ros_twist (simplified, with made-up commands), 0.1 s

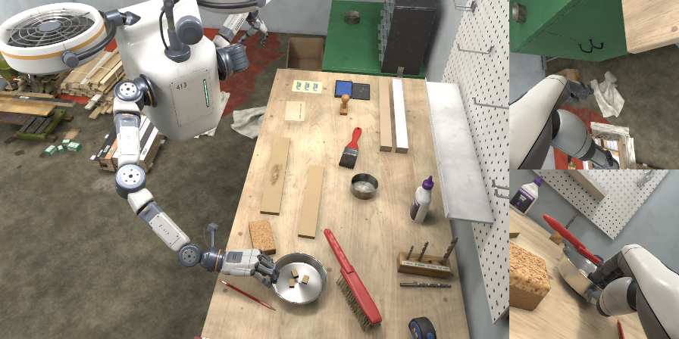R 650 -88 929, 51 50 -70, 47 52 72, 0, tips 16 42 123, 22 54 126, 3 55 124, -12 59 120, -28 52 109. L -300 485 1016, -40 -26 -88, -12 -94 33, 96, tips 15 12 123, 21 -106 124, 4 -106 125, -13 -107 122, -28 -104 102. Camera 1135 -434 1923, -60 38 -71, 56 83 -3

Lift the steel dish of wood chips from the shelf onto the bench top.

right_twist: {linear: {x: 0.000, y: 0.000, z: 0.000}, angular: {x: 0.00, y: 0.00, z: 0.00}}
right_gripper: {position: 0.000}
right_thumb: {thumb_x: -0.016, thumb_y: -0.132, thumb_z: 0.061}
right_index: {index_x: 0.017, index_y: 0.094, index_z: 0.040}
right_middle: {middle_x: -0.004, middle_y: 0.030, middle_z: 0.010}
right_ring: {ring_x: 0.000, ring_y: 0.017, ring_z: 0.005}
right_little: {little_x: 0.000, little_y: 0.000, little_z: 0.000}
left_twist: {linear: {x: 0.000, y: 0.000, z: 0.000}, angular: {x: 0.00, y: 0.00, z: 0.00}}
left_gripper: {position: 0.096}
left_thumb: {thumb_x: 0.000, thumb_y: 0.000, thumb_z: 0.000}
left_index: {index_x: 0.000, index_y: 0.000, index_z: 0.000}
left_middle: {middle_x: 0.000, middle_y: 0.000, middle_z: 0.000}
left_ring: {ring_x: 0.000, ring_y: 0.000, ring_z: 0.000}
left_little: {little_x: 0.000, little_y: 0.000, little_z: 0.000}
